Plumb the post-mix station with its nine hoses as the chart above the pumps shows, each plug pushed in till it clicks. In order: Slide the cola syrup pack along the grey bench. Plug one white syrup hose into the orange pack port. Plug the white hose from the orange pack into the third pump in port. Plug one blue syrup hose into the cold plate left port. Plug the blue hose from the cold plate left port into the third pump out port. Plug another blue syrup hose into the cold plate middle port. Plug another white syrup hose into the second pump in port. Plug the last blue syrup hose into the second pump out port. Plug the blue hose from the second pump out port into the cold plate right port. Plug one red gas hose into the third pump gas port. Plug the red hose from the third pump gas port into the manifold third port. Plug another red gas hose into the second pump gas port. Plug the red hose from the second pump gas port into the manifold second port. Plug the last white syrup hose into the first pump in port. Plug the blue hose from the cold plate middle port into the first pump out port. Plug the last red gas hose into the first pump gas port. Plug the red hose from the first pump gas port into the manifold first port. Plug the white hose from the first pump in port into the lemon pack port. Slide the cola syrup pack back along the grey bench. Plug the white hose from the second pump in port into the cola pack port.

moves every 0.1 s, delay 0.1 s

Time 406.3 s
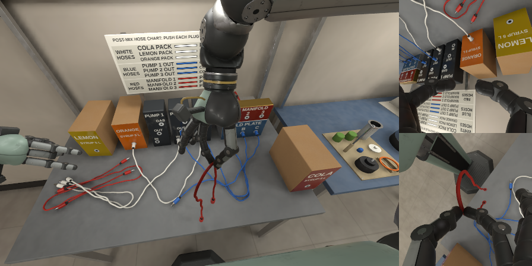C548 R508575297495591458428526565000t500487646i523577645m500504646r477588641e586502305 L390602325531574560411500546025t500522629i523399630m500479630r477399631e357549208

hold
hold
hold
hold
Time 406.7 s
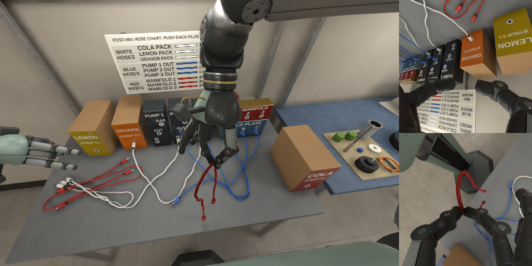C548 R508575297495591458428526565000t500487646i523577645m500504646r477588641e586502305 L390602325531574560411500546025t500522629i523399630m500479630r477399631e357549208

hold
hold
hold
hold
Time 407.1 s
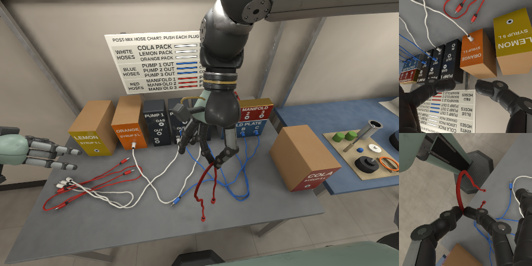C548 R508575297495591458428526565000t500487646i523577645m500504646r477588641e586502305 L390602325531574560411500546025t500522629i523399630m500479630r477399631e357549208

hold
hold
hold
hold
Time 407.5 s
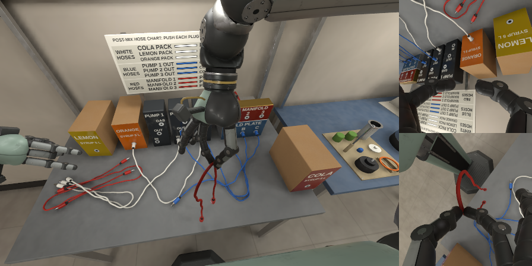C548 R508575297495591458428526565000t500487646i523577645m500504646r477588641e586502305 L390602325531574560411500546025t500522629i523399630m500479630r477399631e357549208

hold
hold
hold
hold
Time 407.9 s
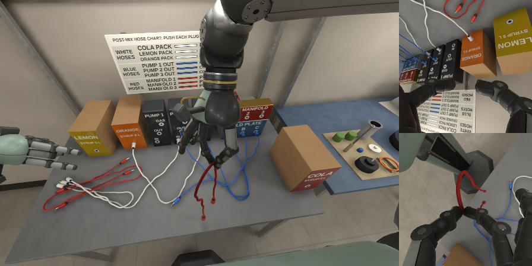C548 R508575297495591458428526565000t500487646i523577645m500504646r477588641e586502305 L390602325531574560411500546025t500522629i523399630m500479630r477399631e357549208

hold
hold
hold
hold
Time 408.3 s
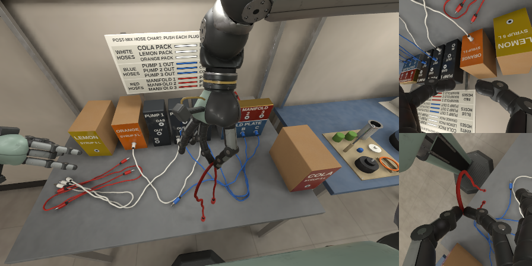C548 R508575297495591458428526565000t500487646i523577645m500504646r477588641e586502305 L390602325531574560411500546025t500522629i523399630m500479630r477399631e357549208

hold
hold
hold
hold
